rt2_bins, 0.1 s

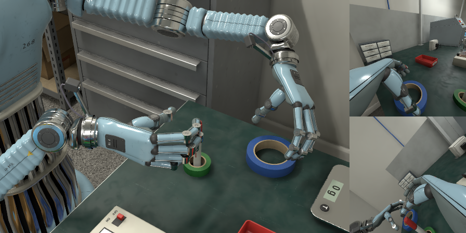R 647 -12 181, 17 98 -6, 99 -17 -1, 46, tips 16 58 128, 25 120 128, 7 120 127, -11 121 122, -27 124 106. L 776 167 70, -28 -47 -84, -86 50 1, 108, tips 16 -24 126, 25 -156 127, 6 -155 127, -11 -156 123, -28 -155 104. Camera 1015 -576 747, -43 64 -64, 83 55 -1

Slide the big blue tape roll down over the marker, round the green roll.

0 129 126 147 128 128 128 148 128 128 128 128 128 128 128 128 128 128 128 128 128 128 128 128 128 128 128 128 128 1 128 128 128 128 128 128 128 128 128 128 128 128 128 128 128
